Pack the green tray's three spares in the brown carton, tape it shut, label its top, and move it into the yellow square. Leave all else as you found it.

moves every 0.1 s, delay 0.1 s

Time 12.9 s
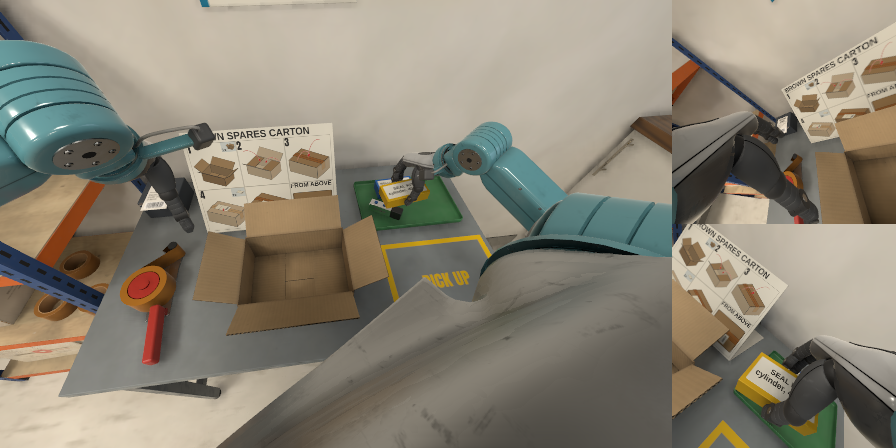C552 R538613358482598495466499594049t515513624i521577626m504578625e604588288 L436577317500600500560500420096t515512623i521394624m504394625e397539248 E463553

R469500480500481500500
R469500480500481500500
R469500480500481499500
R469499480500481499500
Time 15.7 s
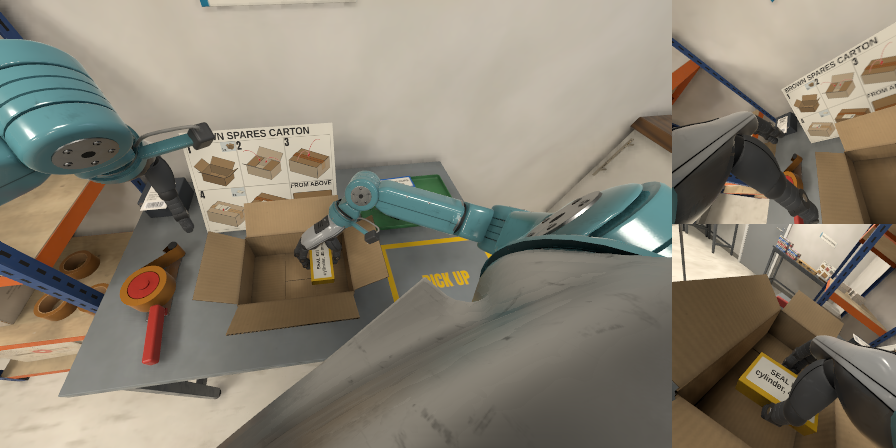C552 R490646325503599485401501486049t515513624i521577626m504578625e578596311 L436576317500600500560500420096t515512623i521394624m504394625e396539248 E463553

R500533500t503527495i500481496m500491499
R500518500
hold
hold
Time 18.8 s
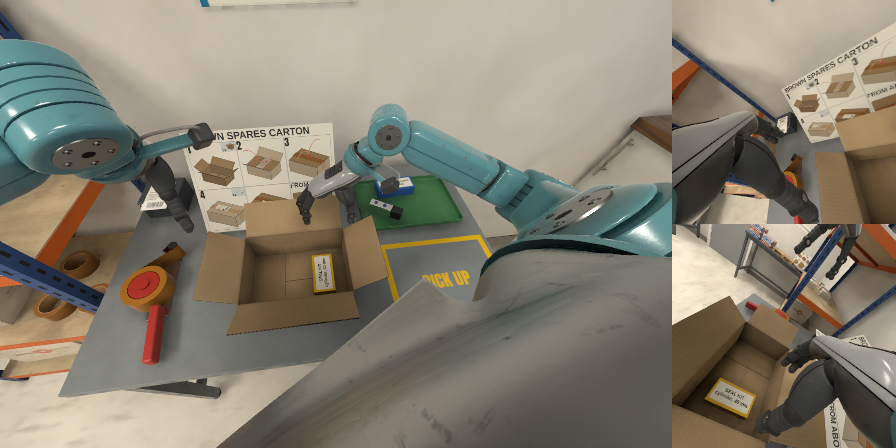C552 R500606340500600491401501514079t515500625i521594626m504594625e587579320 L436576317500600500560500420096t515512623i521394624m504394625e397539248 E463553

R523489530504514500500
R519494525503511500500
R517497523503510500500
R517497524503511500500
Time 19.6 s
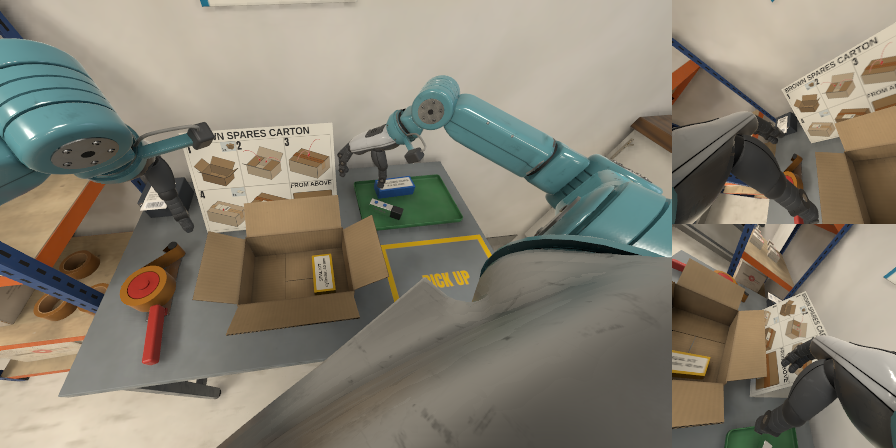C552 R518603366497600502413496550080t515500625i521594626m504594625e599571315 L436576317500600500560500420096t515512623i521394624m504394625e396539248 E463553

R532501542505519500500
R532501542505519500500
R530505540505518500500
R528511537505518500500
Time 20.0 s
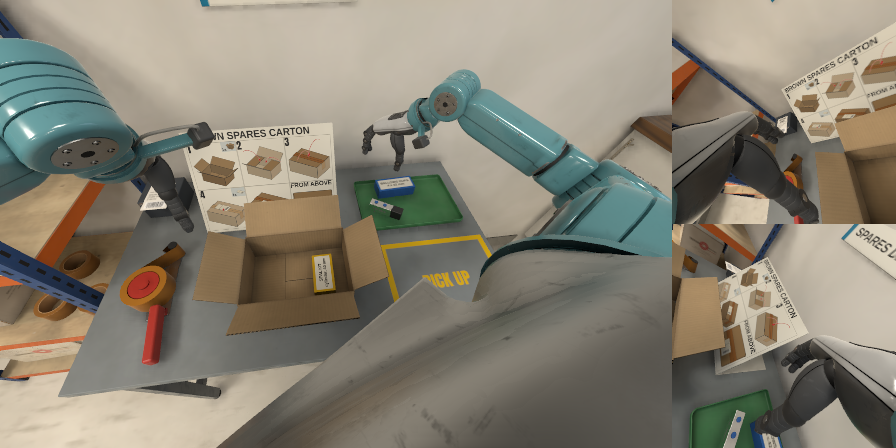C552 R532604384498600509430492571080t515500625i521594626m504594625e600572313 L436576317500600500560500420096t515512623i521394624m504394625e397539248 E463553

R525518534505519500500
R523525530505519500500
R519533527506519500500
R517539524506518500500
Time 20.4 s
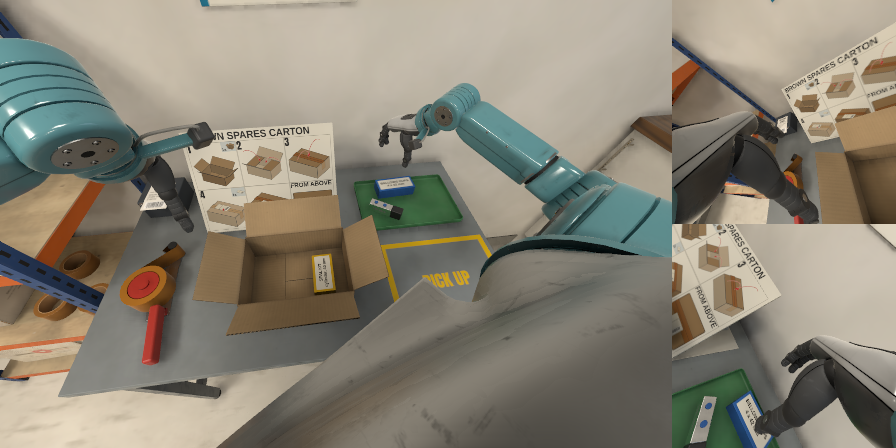C552 R542614398501599516452486587080t515500625i521594626m504594625e597578312 L436576317500600500560500420096t515512623i521394624m504394625e397539248 E463553

R515544522505518500500
R514547521505519500500
R514548521506519500500
R512544519505517500500
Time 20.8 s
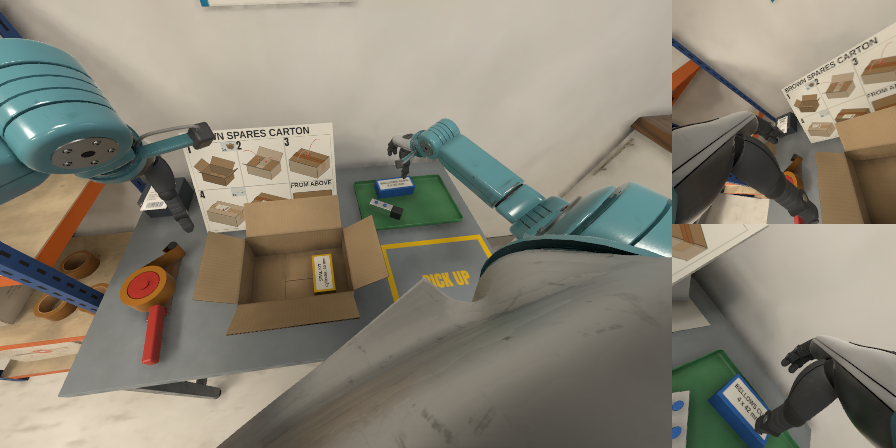C552 R550633407506597522478480595080t515499625i521594626m504594625e587591309 L436576317500600500560500420096t515512623i521394624m504394625e397539248 E463553

R506528511503510500500
R501511504
hold
hold
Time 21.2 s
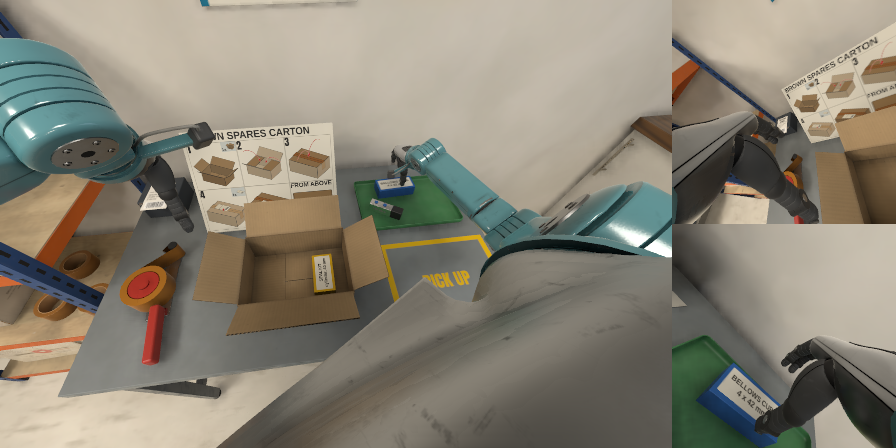C552 R552640410508597524486477596080t515499625i521594626m504594625e582595309 L436576317500600500560500420096t515512623i521394624m504394625e397539248 E463553

hold
hold
R498500500
hold
hold
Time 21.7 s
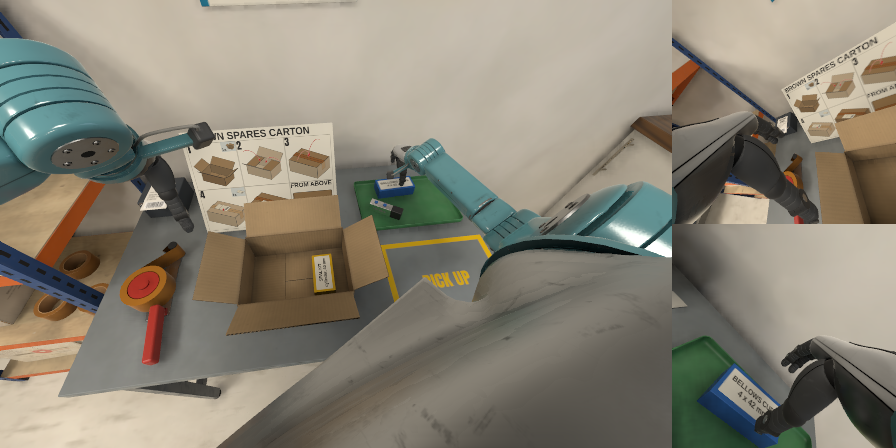C552 R551640410508597524486477596080t515499625i521594626m504594625e581595309 L436576317500600500560500420096t515512623i521394624m504394625e397539248 E463553

hold
R500513501
R500527502
R500531501
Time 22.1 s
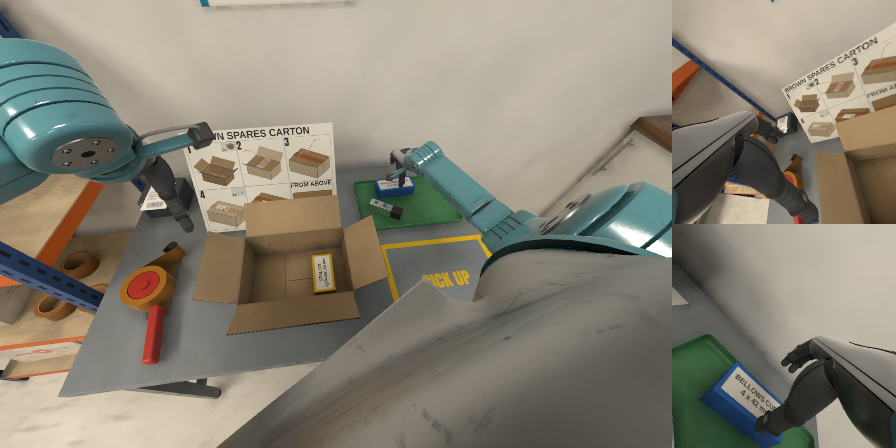C552 R551646411508597524486477596080t515499625i521594626m504594625e579596309 L436576317500600500560500420096t515512623i521394624m504394625e397539248 E463553

R500527501501501500500
R500525500
R499522500
R500513500
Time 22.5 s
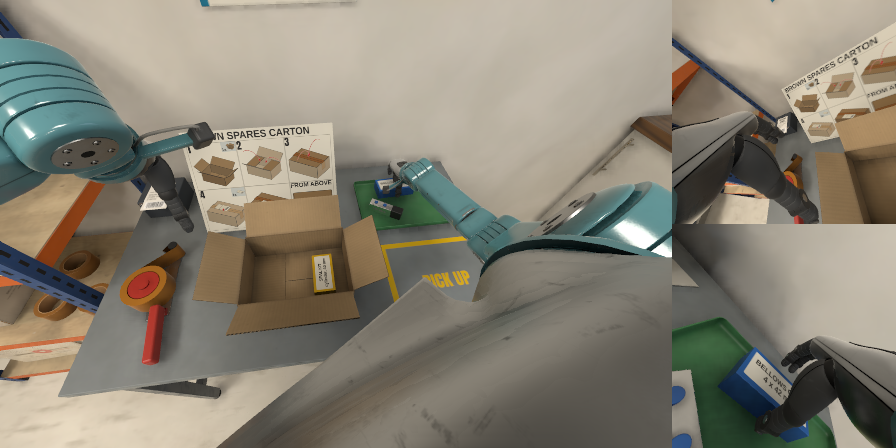C552 R551656411508597525487477596080t515499625i521594626m504594625e574599309 L436576317500600500560500420096t515512623i521394624m504394625e397539248 E463553

hold
hold
Rt500502500i500499500m500497500
Rt500507500i500493500m500491500
Rt500511500i500490500m500488500
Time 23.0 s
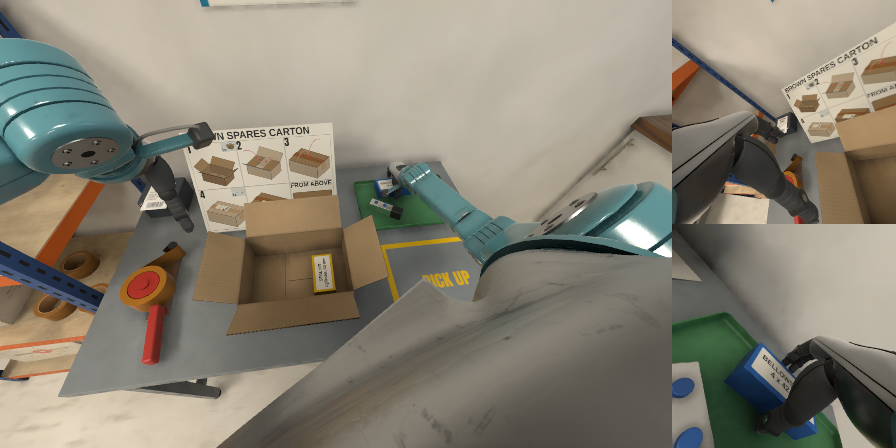C552 R551658411508597525487477596077t515501625i521594626m504592625e574599309 L436576317500600500560500420096t515512623i521394624m504394625e397539248 E463553

Rt500511500i500490500m500488500
Rt500510500i500490500m500488500
Rt500497500i500489500m501500500
Rt500498500i500493500m501499500
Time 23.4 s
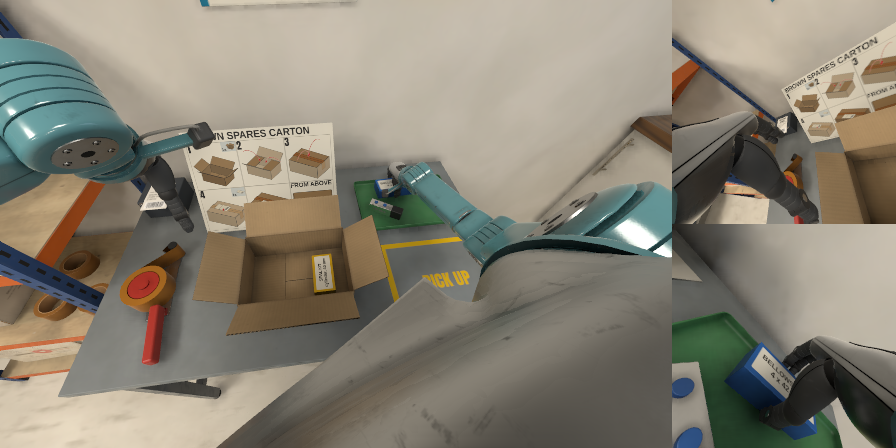C552 R551657411508597525487477596057t515509625i521580626m504581626e574599309 L436576317500600500560500420096t515512623i521394624m504394625e397539248 E463553

Rt500510499i500498499m500497499
Rt501523497i499494498m500493498
Rt502530496i499488498m500491498
Rt502526496i499486498
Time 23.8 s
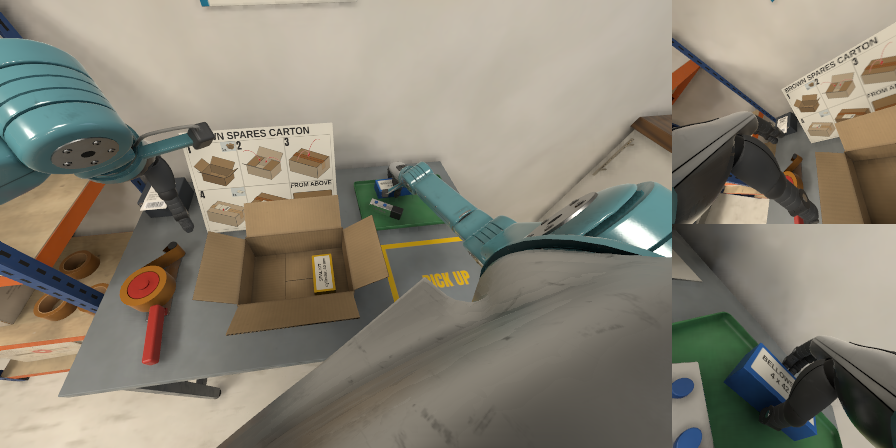C552 R551658411508597524487477596054t515511624i521579625m504581625e574599309 L436576317500600500560500420096t515512623i521394624m504394625e397539248 E463553

Rt502528495i500483497m500487498
Rt501527495
Ri500483497
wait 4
R501500500
hold
hold
hold
R500477500500499500500
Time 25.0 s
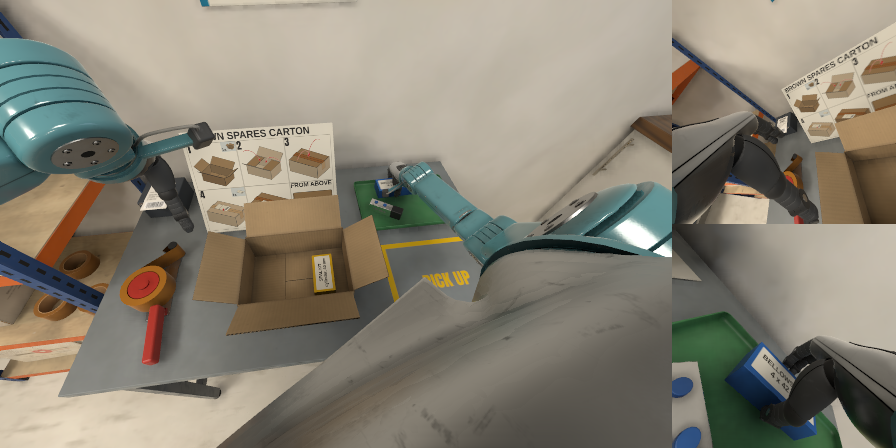C552 R552657411508597525487477596053t516511624i521578625m504580625e574599309 L436576317500600500560500420096t515512623i521394624m504394625e397539248 E463553

R500454500500498500500
R501443501499494500500
R500444501499490500500
R499444501499487500500
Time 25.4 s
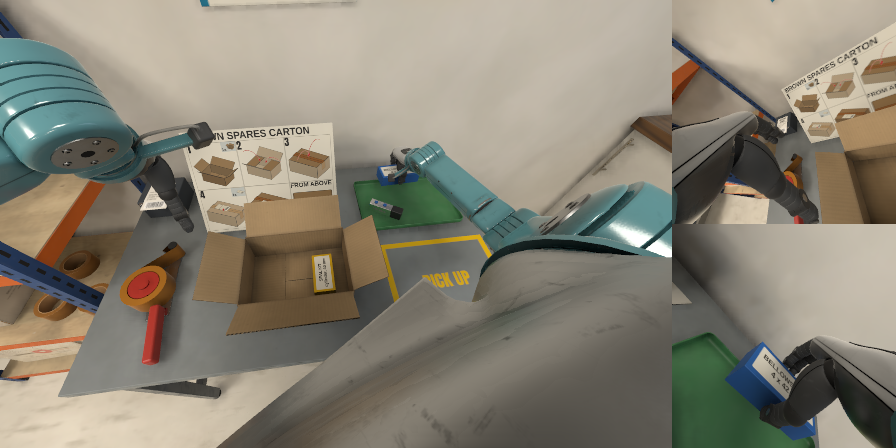C552 R552636411507597525479477595053t516511624i521578625m504579625e584592311 L436576317500600500560500420096t515512623i521394624m504394625e397539248 E463553

R498446499498486500500
R495451495498486499500
R489459490499485499500
R481470482499485500500
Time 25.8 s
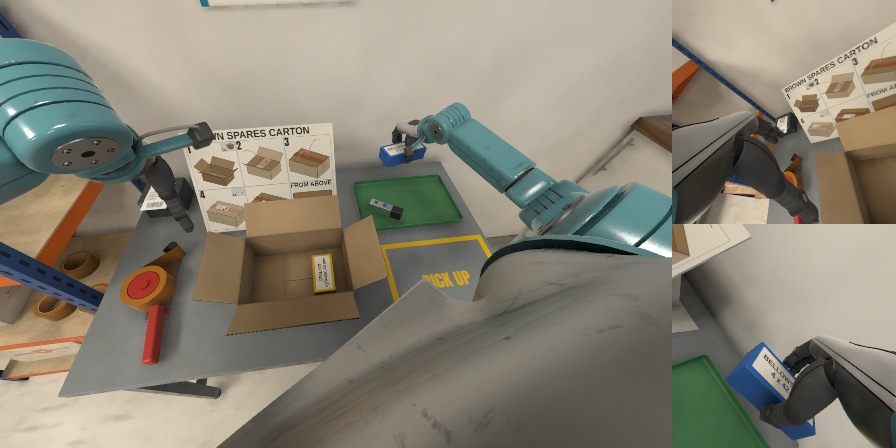C552 R549616409503597524460479589053t516511624i521578625m504579625e594579314 L436576317500600500560500420096t515512623i521394624m504394625e397539248 E463553

R475480474498486500500
R468490468498486500500
R464496463499485500500
R462499461499485500500t500528495m501488497
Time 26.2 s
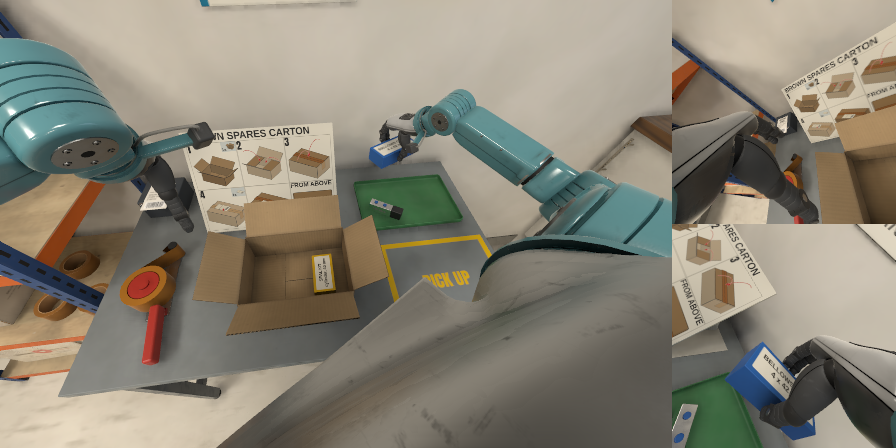C552 R536611396498597523442481579053t516511624i521578625m504579625e598576312 L436576317500600500560500420096t515512623i521394624m504394625e397539248 E463553

R461500461498486500500
R461500461498486500500
R461500461499486500500
R461500461499486500500
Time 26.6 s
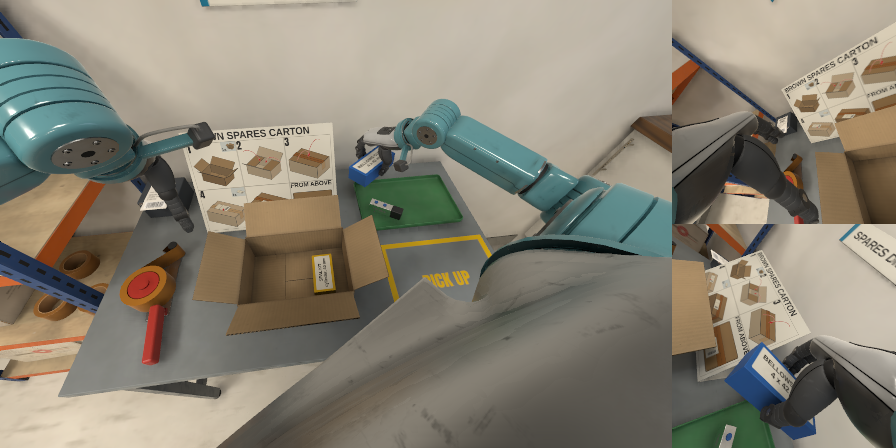C552 R519611379495598520426482565053t515511624i522578625m505579625e598578311 L436576317500600500560500420096t515512623i521394624m504394625e397539248 E463553

R461499461498486500500
R462499461498485499500
R462499461499485499500
R461500461499486500500
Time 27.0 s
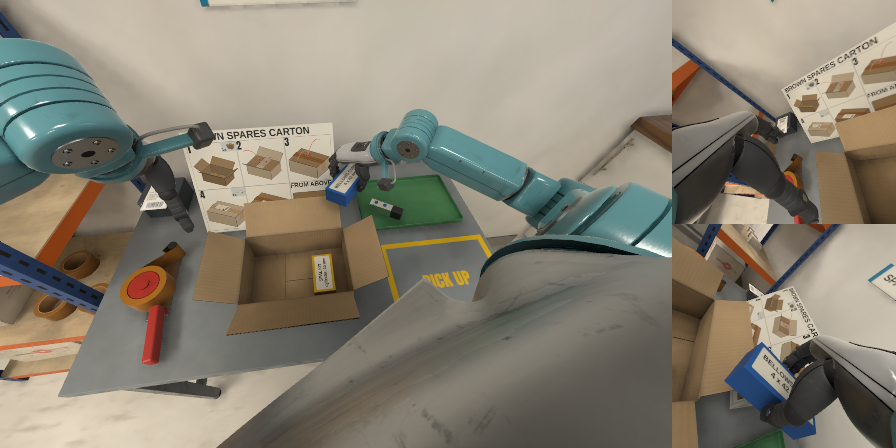C552 R503611362492598517414485548053t515511624i522578625m505579625e592581314 L436576317500600500560500420096t515512623i521394624m504394625e397539248 E463553

R461500461498486500500
R461499461498486500500
R461499461499486500500
R462499461499485500500
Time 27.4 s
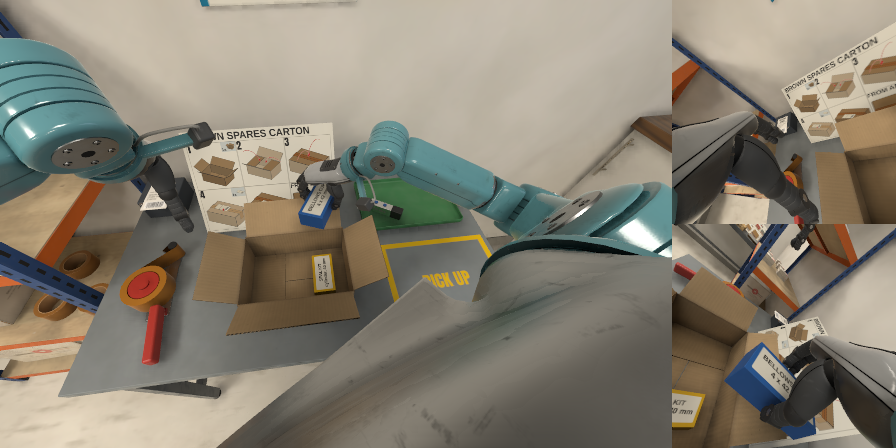C552 R486611345489598514406486530053t515511624i522578625m505579625e581588317 L436576317500600500560500420096t515512623i521394624m504394625e397539248 E463553

R463500463498486500500
R469500469498488500500
R475500475499490500500
R479501478499492500500
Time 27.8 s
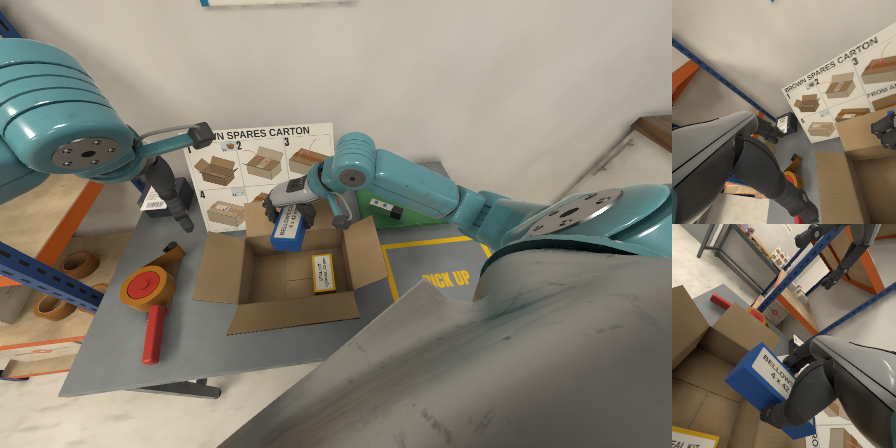C552 R472611332488599510402487513053t515511624i522578625m505579625e569593319 L436576317500600500560500420096t515512623i521394624m504394625e397539248 E463553

R480503479499492500500
R478509478499490500500
R478517479499487500500
R485530486499487500500
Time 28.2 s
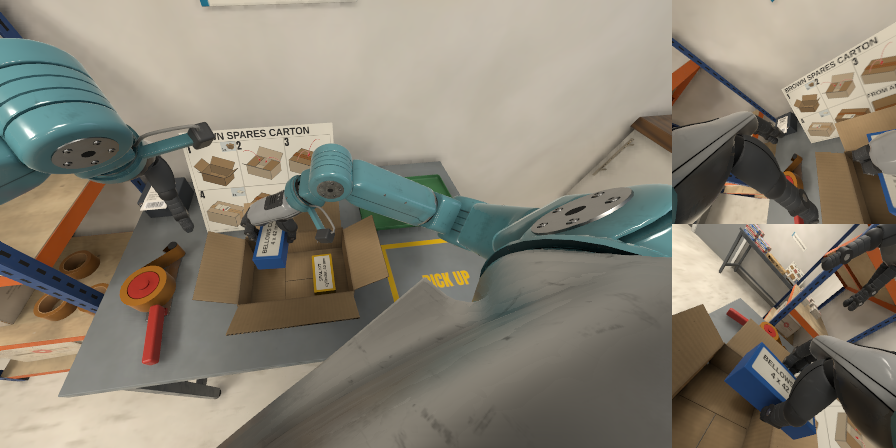C552 R463615322487599507401487498053t515511624i522578625m505579625e560596319 L436576317500600500560500420096t515512623i521394624m504394625e397539248 E463553

R494538494499488500500
R500527498499492500500
hold
hold
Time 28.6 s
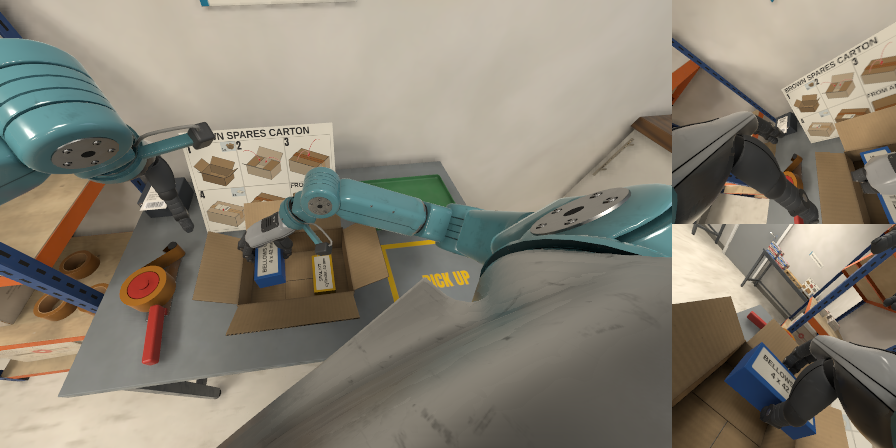C552 R462626321487599504402487486053t515511624i522578625m505579625e561597317 L436576317500600500560500420096t515512623i521394624m504394625e397539248 E463553

R500500500
R499504500
R495522499
R491542498500501500500
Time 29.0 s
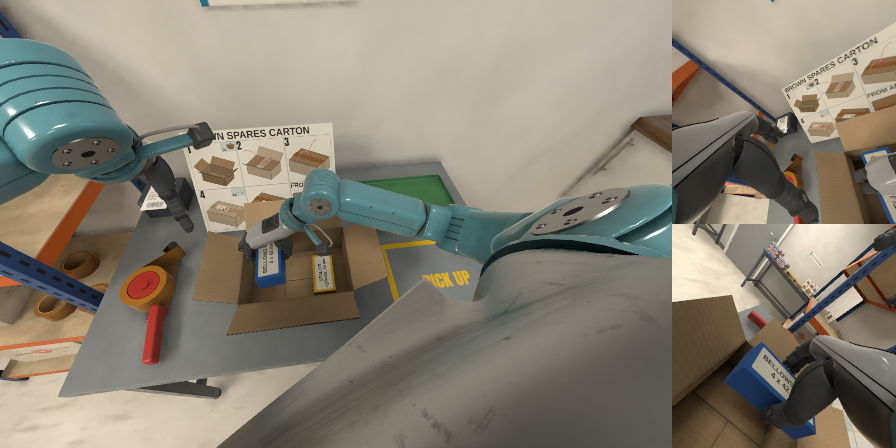C552 R460632320487599504402487487053t515511624i522578625m505579625e560598316 L436576317500600500560500420096t515512623i521394624m504394625e397539248 E463553

R493552499
R497552500
R500544500e498510485
R500533499
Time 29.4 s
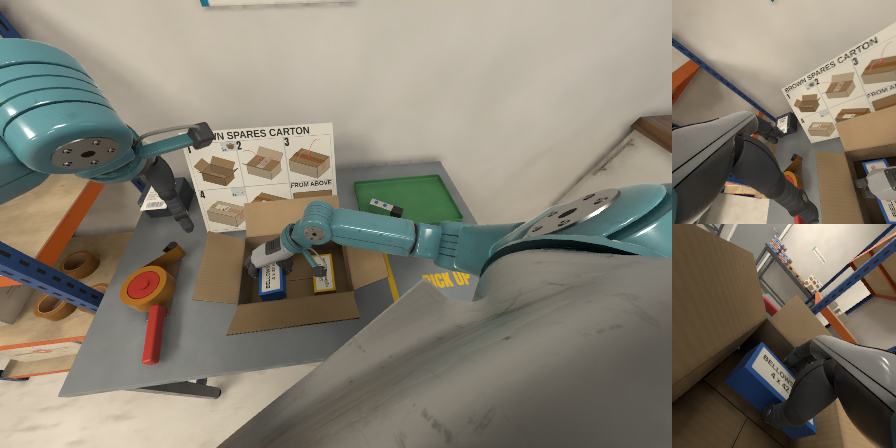C553 R459651320487599504402488487053t515511624i522578625m505579625e559604310 L436576317500600500560500420096t515512623i521394624m504394625e397539248 E463553

R500518500
hold
hold
Rt502528495
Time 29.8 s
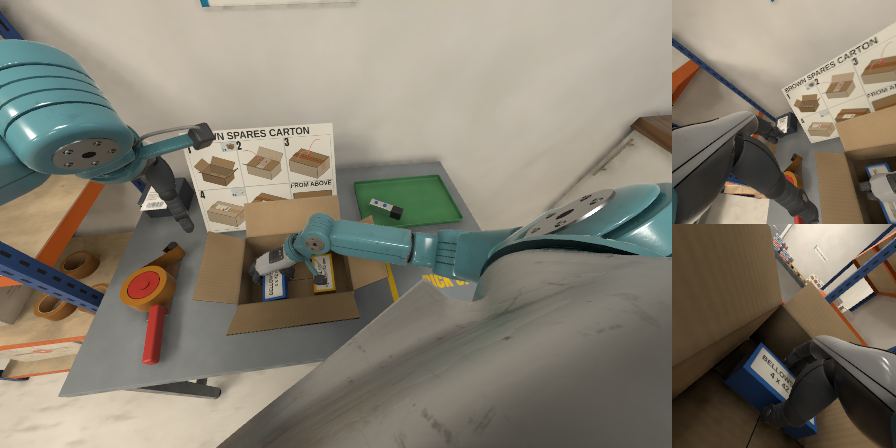C552 R459656320487599504402487487053t515511624i522578625m505579625e558605308 L436577317500600500560500420096t515512623i521394624m504394625e397539248 E463553

R500500500t502521497i499488498m500491498
Rt500507500i500496500m500497500
Rt500499500i500501500m500501500
Ri500501500
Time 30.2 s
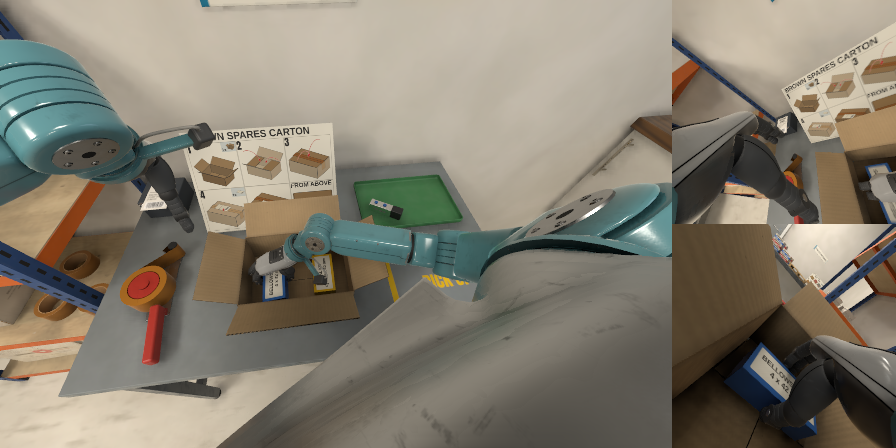C552 R459656320487599504402487487056t515509625i522579625m505580626e558605308 L436577317500600500560500420096t515512623i521394624m504394625e397539248 E463553

Rt500499500i500502500m500502500
Rt500499500i500502500m500502500
Rt500496500i500507500m500506500
Rt500497500i500506500
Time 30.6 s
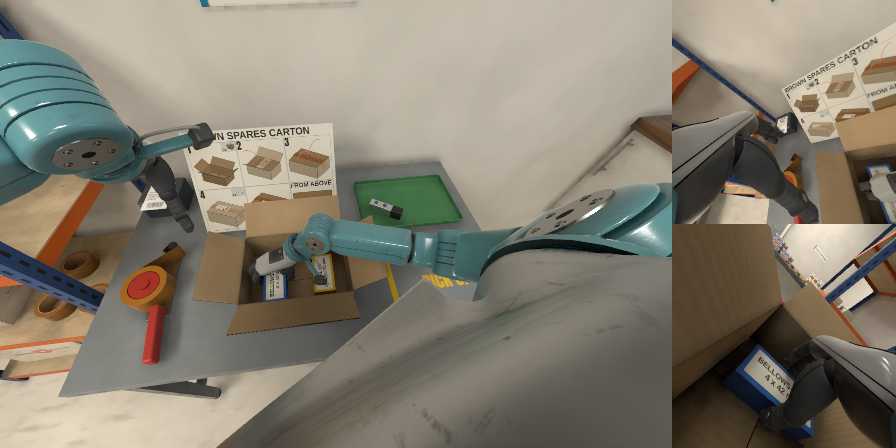C552 R459656320487599504402487487061t515507625i522583625m505583625e558605308 L436577317500600500560500420096t515512623i521394624m504394625e397539248 E463553

Rt500499500
Rt500501500
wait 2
R500477500
R501454500
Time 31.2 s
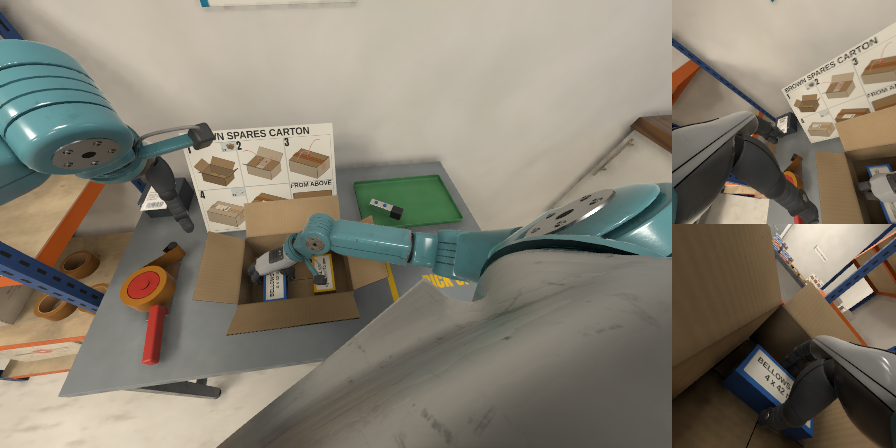C552 R459655320487599504402487487066t515506625i522587625m505587625e558604309 L436577317500600500560500420096t515512623i521394624m504394625e397539248 E463553

R502444501
R504446501
R506450503500501500500
R508454505499503500500t500502500i500497500m500497500
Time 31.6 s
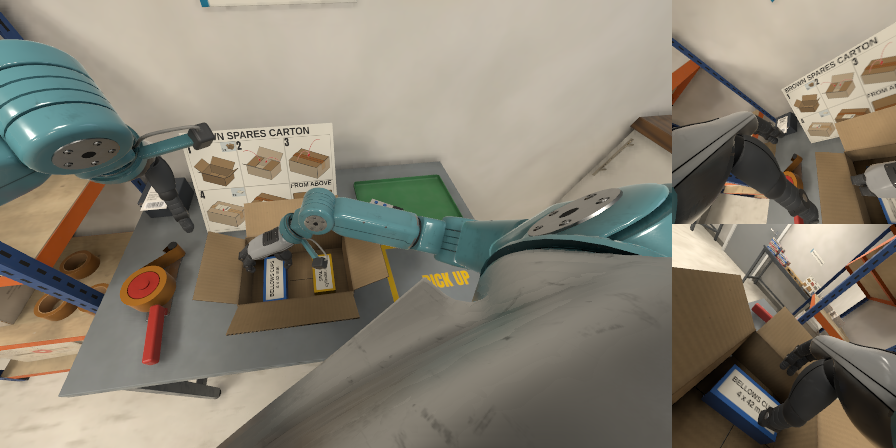C552 R460632321486599505402487488066t515506625i522587625m505587625e560599315 L436577317500600500560500420096t515512623i521394624m504394625e397539248 E463553

R512461509498506499500t500504500i500495500m500495500
R517469513498509499500t500504500i500495500m500495500
R521478517497513500500t500504500i500495500m500495500
R524485520497516500500t500504500
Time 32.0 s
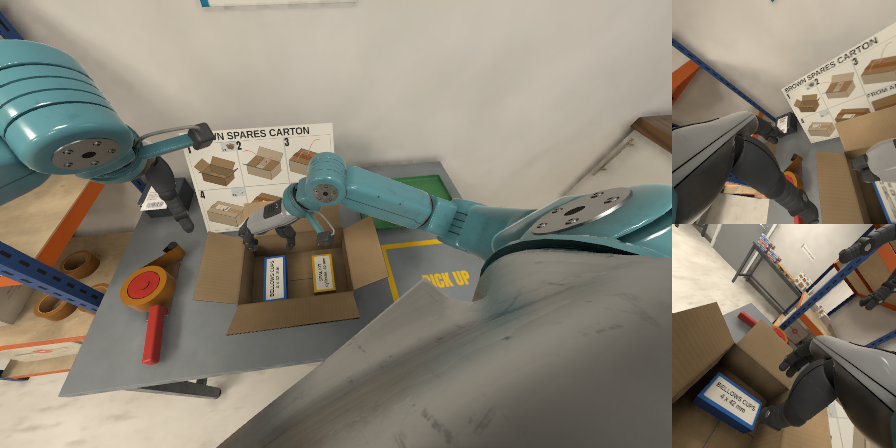C552 R466616325487599504401487499057t515510625i522582625m505582625e565595319 L436577317500600500560500420096t515512623i521394624m504394625e397539248 E463553

R525490522497516499500t500504500
R525493522497516499500t500505500i499496500m500498500
R527496523496518500500t500501500i499500500m499500500
R528497524496518500500i500501500
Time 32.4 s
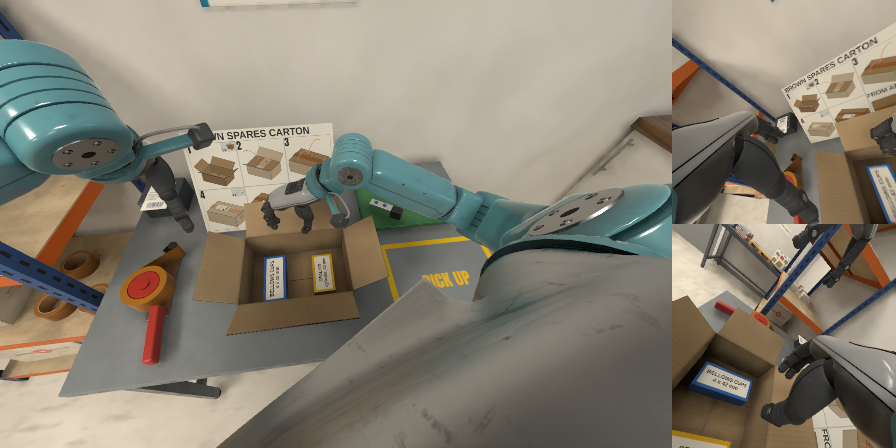C552 R478612335489599502404489527048t515515625i521577625m504579625e574591318 L436577317500600500560500420096t515512623i521394624m504394625e397539248 E463553

R524498521497515499500e517495495
R519499516498513499500
R517500514498511499500
R518499515498511499500
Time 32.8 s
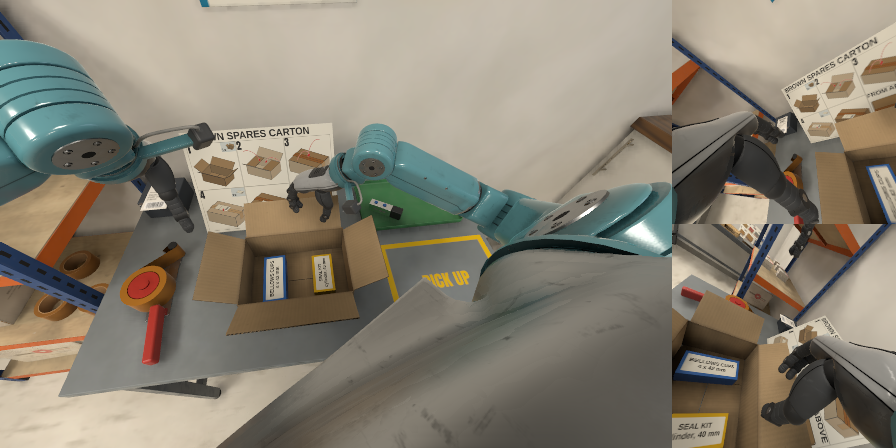C552 R488611343489599500412491546050t515514625i521579625m504579625e581589316 L436577317500600500560500420096t515512623i521394624m504394625e397539248 E463553

R522499520498514500500
R527500523497517500500
R529501525497519499500
R529501525497519499500
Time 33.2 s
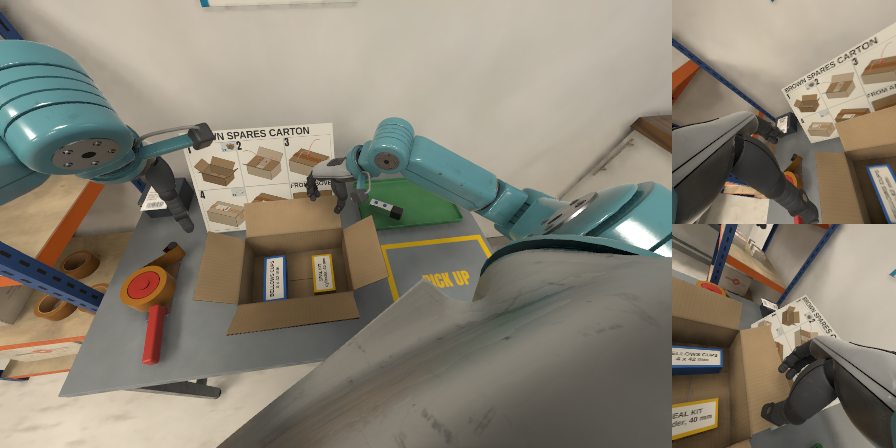C552 R497611351489599498423493563050t515514625i521579625m504579625e587586314 L436577317500600500560500420096t515512623i521394624m504394625e397539248 E463553

R529500525496518499500
R529500525496518499500
R529501525497519499500
R529502524497519499500
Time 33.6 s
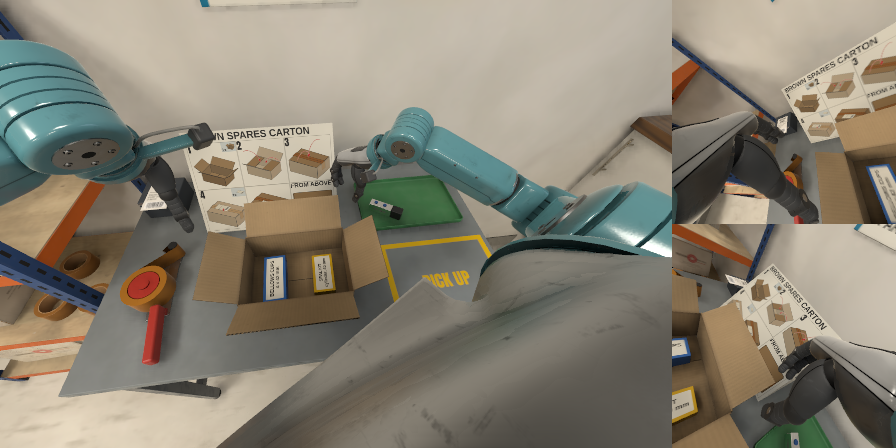C552 R509611362489599495443498582050t515514625i521579625m504579625e592584312 L436577317500600500560500420096t515512623i521394624m504394625e397539248 E463553

R528504523497519499500
R526507522497518499500
R524512521497518499500
R523515520496519499500
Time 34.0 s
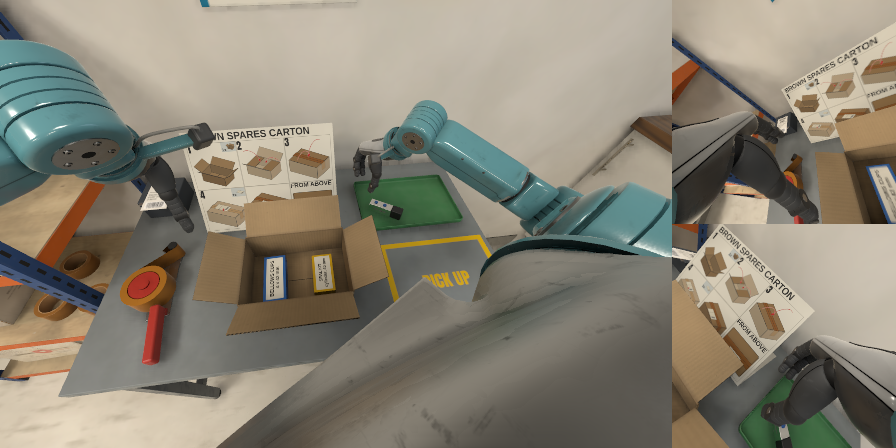C552 R521614371489599493467503594050t515514625i521579625m504579625e593584311 L436577317500600500560500420096t515512623i521394624m504394625e397539248 E463553

R522519519496519499500
R520522518497519499500
R518526515497518499500
R517529514497518499500
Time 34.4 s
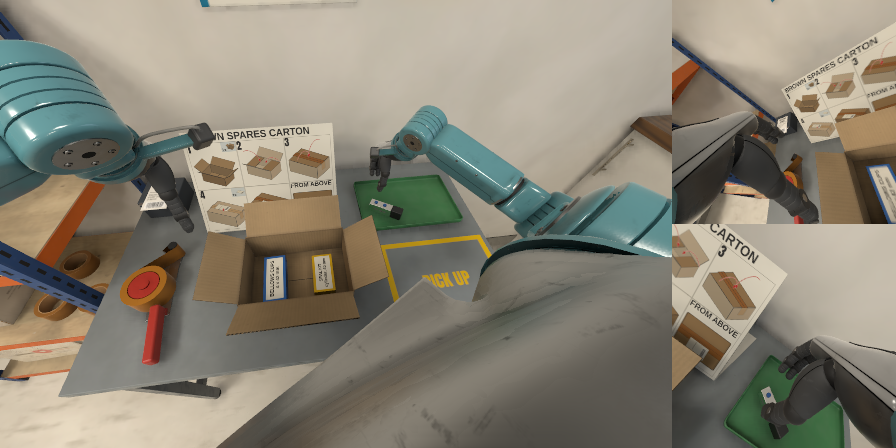C552 R530622379487599491495509600051t515514625i521579625m504579625e590587310 L436577317500600500560500420096t515512623i521394624m504394625e397539248 E463553

R517531514497519499500
R517531514497519499500
R517531514497518500500
R515529513498517500500
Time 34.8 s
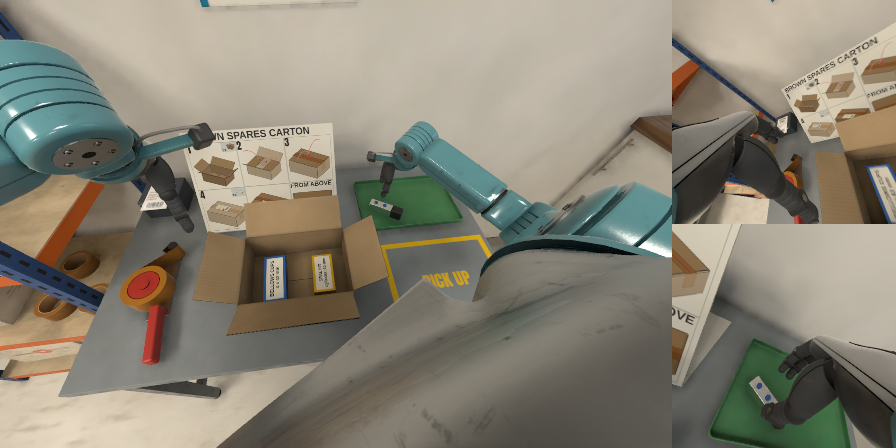C552 R537635385485598489522514597051t515514625i521579625m504579625e585592310 L436577317500600500560500420096t515512623i521394624m504394625e397539248 E463553

R509519508499511499500
hold
hold
R500499499500500500500
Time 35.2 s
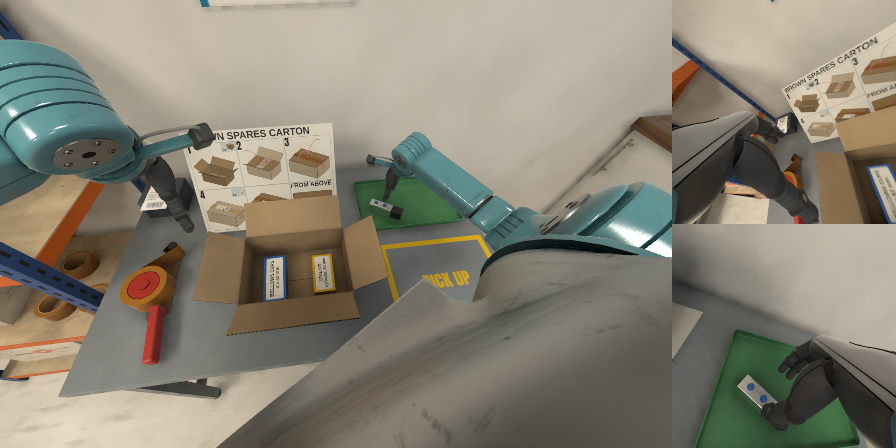C552 R540642388484598490535515593051t515514625i521579625m504580625e582594310 L436577317500600500560500420096t515512623i521394624m504394625e397539248 E463553

R500500500
R500502500
R501513496
R502525491
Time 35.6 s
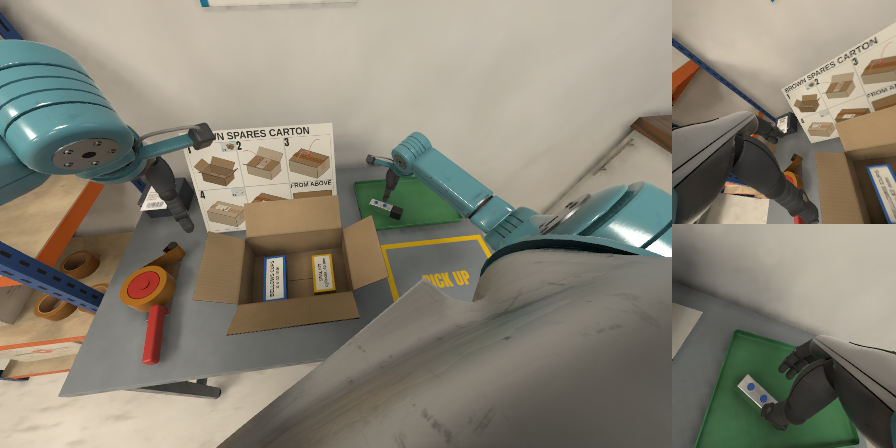C552 R540643388484598490535515593051t515514625i521579625m504580625e582595309 L436577317500600500560500420096t515512623i521394624m504394625e397539248 E463553

R502530492
R500528496
R500525498
R500522499
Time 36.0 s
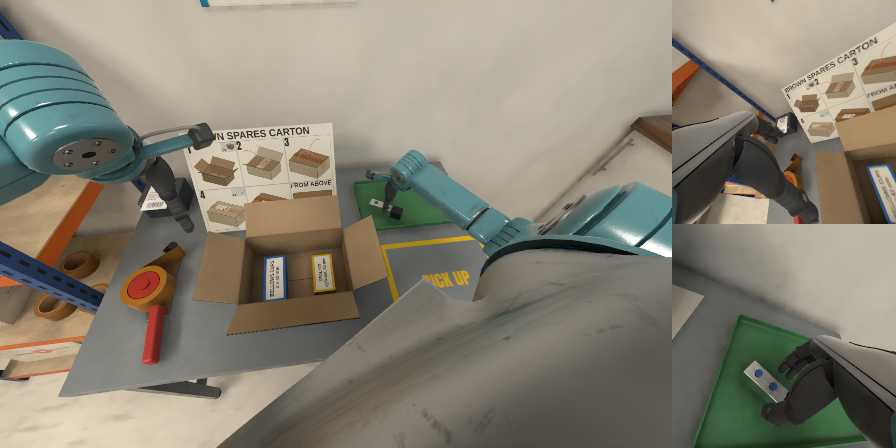C552 R541656385484598489535516592051t515514625i521579625m504580625e580598306 L436577317500600500560500420096t515512623i521394624m504394625e397539248 E463553

R500513500
hold
R500501500
Rt500503500i500497500m500497500
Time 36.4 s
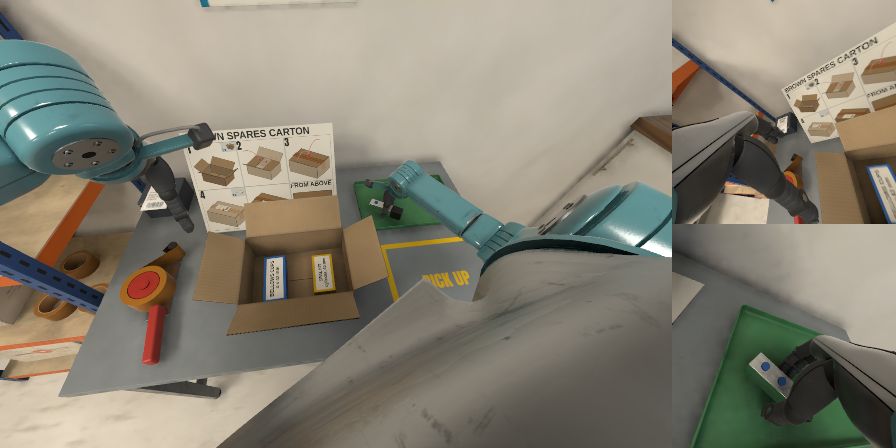C552 R541659385484598490535515593051t515514625i521579625m504580625e579599305 L436577317500600500560500420096t515512623i521394624m504394625e397539248 E463553

Rt500505500i500495500m500495500
Rt500505500i500495500m500495500
Rt500505500i500495500m500495500
Rt500504500i500495500m500495500
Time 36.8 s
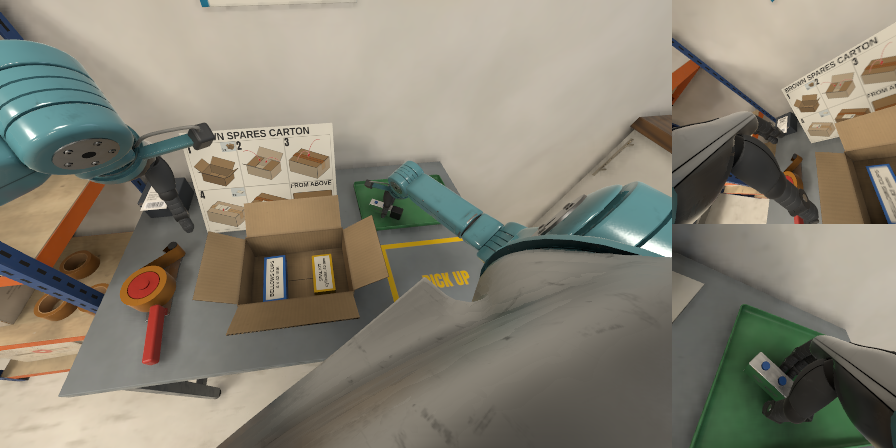C552 R541659385484598490535515593041t515518625i521574625m504574625e579599305 L436577317500600500560500420096t515512623i521394624m504394625e397539248 E463553

Rt500504500i500495500m500495500
Rt500505500i500495500m500495500
Rt500505500i500495500m500495500
Rt500505500i500499500m500495500
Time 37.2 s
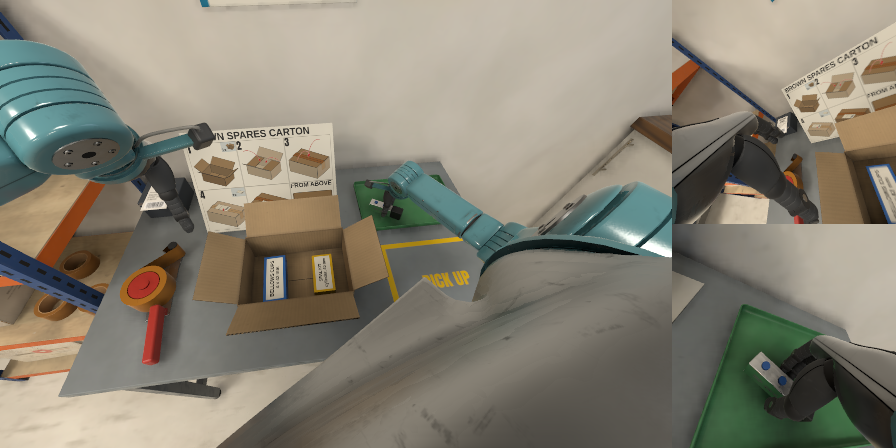C552 R541659385484598490535515593030t515524625i521568625m504568625e579599305 L436577317500600500560500420096t515512623i521394624m504394625e397539248 E463553

Rt500505500i500501500m500495500
Rt500505500m500497500
Rt500505499i500496499m501498499
Rt501515495i499489497m501494497
